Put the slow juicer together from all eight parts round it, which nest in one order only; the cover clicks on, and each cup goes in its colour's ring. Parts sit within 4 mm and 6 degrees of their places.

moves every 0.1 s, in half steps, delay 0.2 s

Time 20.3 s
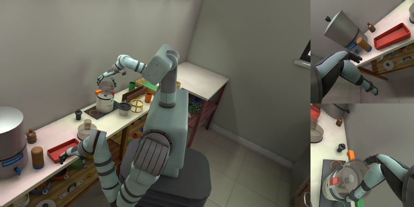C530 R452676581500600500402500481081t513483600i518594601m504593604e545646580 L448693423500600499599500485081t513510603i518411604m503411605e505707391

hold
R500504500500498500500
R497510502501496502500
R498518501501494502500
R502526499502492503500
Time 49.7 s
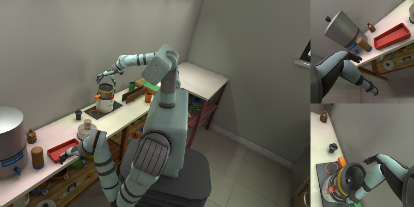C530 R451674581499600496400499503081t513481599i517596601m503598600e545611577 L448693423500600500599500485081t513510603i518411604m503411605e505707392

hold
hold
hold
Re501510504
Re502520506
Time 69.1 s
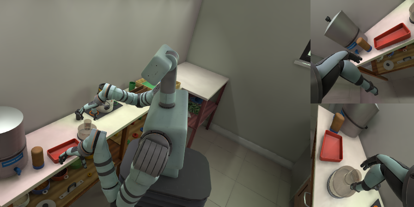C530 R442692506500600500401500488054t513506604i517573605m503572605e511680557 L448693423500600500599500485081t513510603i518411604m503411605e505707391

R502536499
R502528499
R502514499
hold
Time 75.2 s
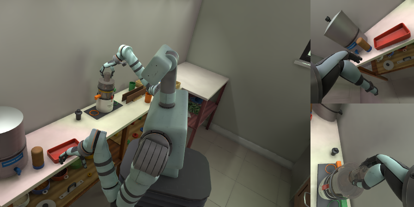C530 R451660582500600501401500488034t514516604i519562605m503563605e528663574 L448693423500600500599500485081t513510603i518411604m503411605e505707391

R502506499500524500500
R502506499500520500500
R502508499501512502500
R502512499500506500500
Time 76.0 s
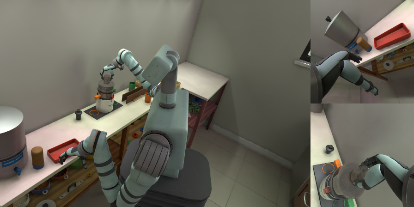C530 R451664581499600502400499507034t512516604i519562605m503564605e530667573 L448693423500600500599500485081t513510603i518411604m503411605e505707391

R500538503
hold
hold
hold
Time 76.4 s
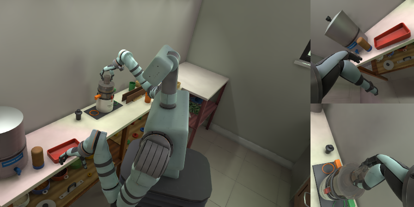C530 R451665581499600502400499507034t511516604i519561604m503564605e530668572 L448693422500600500599500485081t513510603i518411604m503411605e505707391

R500526503
R500518503
R500508503
R501498502
R501494502
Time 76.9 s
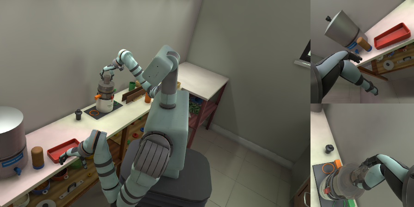C530 R451665581499600502400499507034t511516604i519561604m503563605e530668572 L448693422500600500599500485081t513510603i518411604m503411605e505707391

R503490500500500500500
R503490498
hold
hold
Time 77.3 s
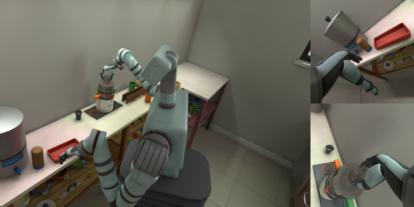C530 R451664581500600501400500507035t512515604i519561605m504563605e530666573 L448693423500600499599500485081t513510603i518411604m503411605e505707392

R502488496
R503486498
hold
hold
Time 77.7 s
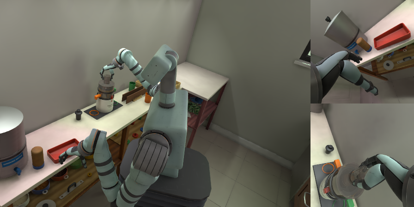C530 R451664581500600501400500507035t512515604i519561605m503563605e530665573 L448693423500600500599500485081t513510603i518411604m503411605e505707392

R500494497
hold
hold
R503498498
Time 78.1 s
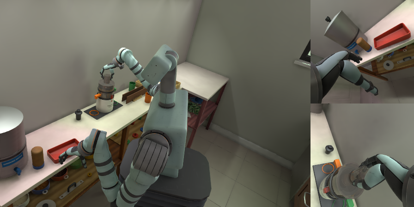C530 R451663581500600501400500507035t512515604i519561605m503563605e530665574 L448693423500600500599500485081t513510603i518411604m503411605e505707392

R503502498
R502502496
R502502496t503529491i498483495m500489497
Rt501510498i499494499m500496499
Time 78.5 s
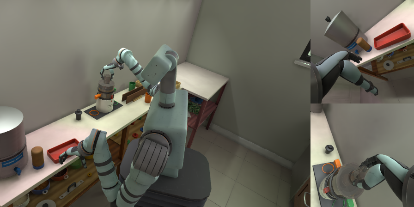C530 R451664582500600501400500507035t512515604i519561605m503563605e530665573 L448693423500600500599500485081t513510603i518411604m503411605e505707392

R502500499t500499500i500501500m500501500
Rt500499500m500501500
Rt500499500i501502500m500502500
Rt500499500i500502500m500503500
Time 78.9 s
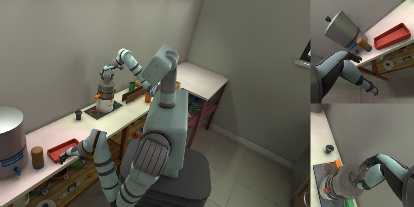C530 R451664581500600501400500507038t512513604i519563605m503564605e530666573 L448693423500600500599500485081t513510603i518411604m503411605e505707392

Rt500494500i500506500m500506500
Rt501490500i499510500m500508500
Rt501493500i499508500m500505500
Rt501497500i499503500
Rt500501500i499500500
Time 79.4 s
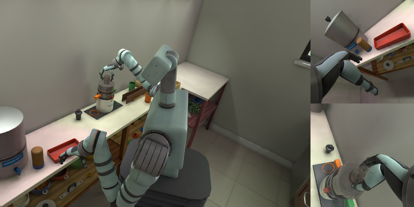C530 R451665581500600501400500507049t512508604i519569605m503570605e530666573 L448693423500600500599500485081t513510603i518411604m503411605e505707392

hold
hold
R503482498e491494502
R502466496
R499456496
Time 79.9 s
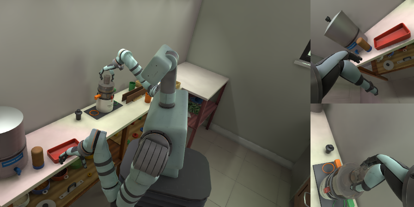C530 R451665581500600501400500507054t513506604i518572605m503572605e531666573 L448693423500600500599500485081t513510603i518411604m503411605e505707392

R497454492t500504500i500496500m500497500
R487472477t500510500i500491500m500492500
R473496460t500504500i500497500m500499499e473500496
R461526444t501516498i500490499m500495499e465522485
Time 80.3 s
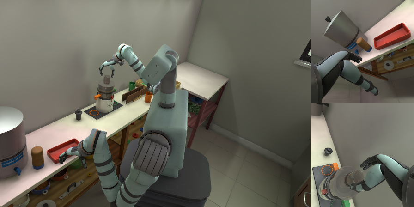C530 R450656580500600501400500507051t513507604i518570605m503571605e529660576 L448693423500600500599500485081t513510603i518411604m503411605e505707392

R453548435t500502500i500497500m500496500e463538476
R452560433t500503500i500495500
R455564436498498501500t499499501i500499501m500496501
R457568440t500508499i500495499m500498499
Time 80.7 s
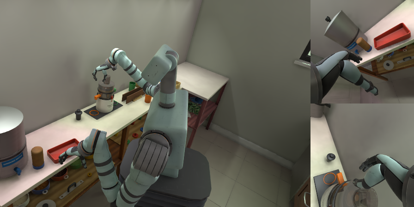C530 R441664568501600502400500507034t513518604i518562605m503565605e523663573 L448693423500600500599500485081t513510603i518411604m503411605e505707391

R457570440t502522494i499486497m500494498e467554455
R457570440t500503500i500497500m500498500e469554451
R458570441500498500500t500494501i500504501m500500501e473548450
R461568444
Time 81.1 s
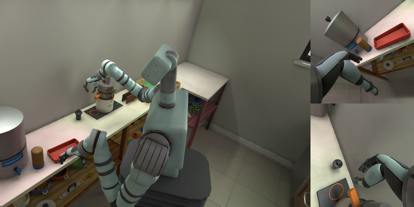C530 R431680555500600501400500506016t514528602i517554604m503560604e516674565 L448693423500600499599500485081t513510603i518411604m503411605e505707391

R463564447
R471550457
R481532469
R492516483
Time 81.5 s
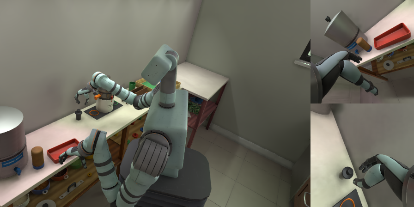C530 R423694545501600501400501505029t513519604i518560605m503561605e510683555 L448693423500600500599500485081t513510603i518411604m503411605e505707391

R498504494
R500498497498498501500
hold
hold
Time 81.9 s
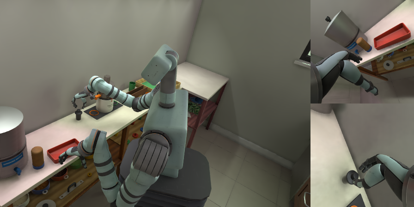C530 R419699541501600501400501505030t513518604i518561605m503561605e509685552 L448693423500600500599500485081t513510603i518411604m503411605e505707391

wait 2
R500504500
R496512501
R497520500
R499524498
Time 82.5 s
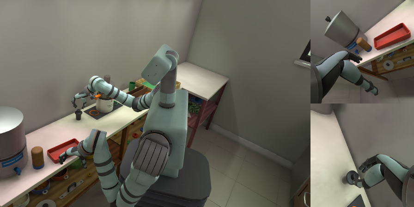C530 R419700541500600500400500505030t513518604i518561605m503561605e509685551 L448693423500600500599500485081t513510603i518411604m503411605e505707391

R500522500
R502516499501500502500
R503508498
hold
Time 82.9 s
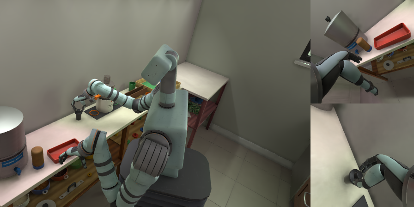C530 R418705541500600500400500505031t513518604i518561605m503561605e510686550 L448693423500600500599500485081t513510603i518411604m503411605e505707391

hold
Rt500502500i500498500m500497500
Rt500504500i500496500m500495500
Rt500504500m500495500
Rt500504500i500496500m500495500
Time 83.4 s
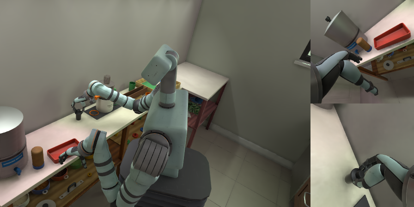C530 R419707541500600500400500505030t513518604i518561605m503561605e511687550 L448693423500600500599500485081t513510603i518411604m503411605e505707391

Rt500503500i500496500m500495500
Rt500503500i500496500m500495500
Rt500501500i500496500m500494500
Rt500499500i500496500m500494500
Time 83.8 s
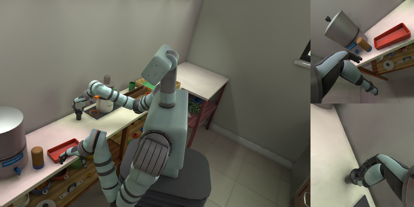C530 R418707541500600500400500505021t513522604i518556605m503555605e510687550 L448693423500600500599500485081t513510603i518411604m503411605e505707391

Ri500495500m500499500
Rt500506499i500498499m500499499
Rt501513497i500497498m500498498
R502498499t501517495i500495497m500496498
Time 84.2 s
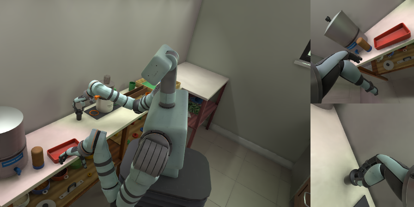C530 R418706541500600500400500505018t513521605i518552605m503551606e510687550 L448693423500600500599500485081t513510603i518411604m503411605e505707391

R502496499t500510498i500496499m500497499
R502492499
R502484499m501496499
R500472497
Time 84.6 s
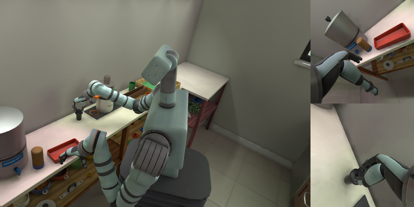C530 R419707541500600500400500505015t513524604i518552605m503552605e510687550 L448693423500600500599500485081t513510603i518411604m503411605e505707391

R500462497
R502462499
R502468499
R502480499
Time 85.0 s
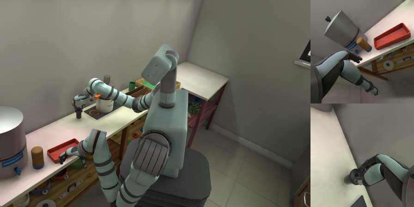C530 R418702541500600500400500505016t513524604i518552605m504553606e509685551 L448693423500600500599500485081t513510603i518411604m503411605e505707391

hold
hold
hold
R504482502
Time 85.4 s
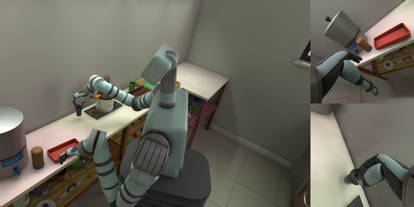C530 R418698541500600500400500505016t513524604i518552605m504553606e508684552 L448693423500600500599500485081t513510603i518411604m503411605e505707391

R508464507e494492505
R514440514
R521420524
R528408532
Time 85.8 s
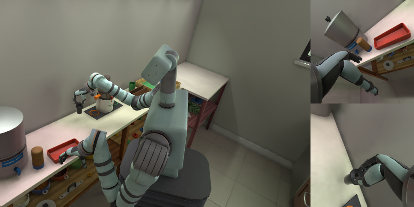C530 R419693542500600500400500505016t513524604i518552605m504553606e507683553 L448693423500600500599500485081t513510603i518411604m503411605e505707391

R530404535t501510497i499494498m500495498
R534406539t501512497i499493498e501448540
R536408543500502500500t501513496i499492497e506446539
R538412544t501512496e511442540
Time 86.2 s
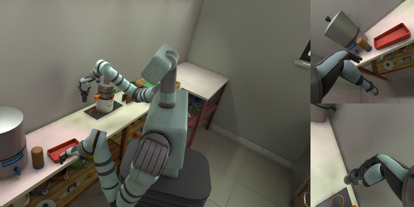C530 R424676549500600501400500505016t513524604i518552605m504552606e507674561 L448693423500600500599500485081t513510603i518411604m503411605e505707391

R540412547e517438538
R543416550m500494498e523438535
R547418552e526442533
R549424558e531446529
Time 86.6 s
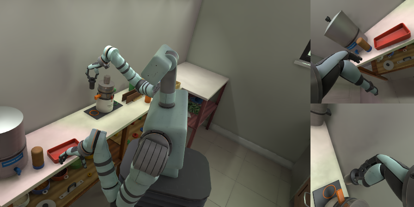C530 R434655561499600500400499505015t513524604i518552605m503552606e510661570 L448693423500600500599500485081t513510603i518411604m503411605e505707391

R550432560e531452524
R551452561e534468517
R548472557e532486511
R534492539
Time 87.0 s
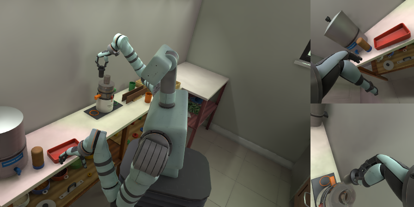C530 R444640574499600500400499505015t514524604i518552605m503552606e517649576 L448693423500600500599500485081t513510603i518411604m503411605e505707391

R521506519
R509506508t500510497i500494498m501496498
R503500500t500508498i500496499m501497498
R503498498
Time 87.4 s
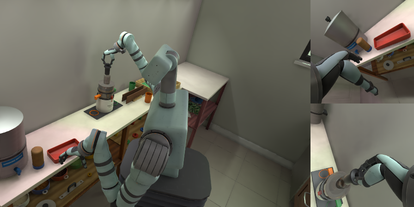C530 R450639582499600500400499505015t514524604i518552605m503552606e523648578 L448693423500600500599500485081t513510603i518411604m503411605e505707391

R503498498
hold
hold
hold
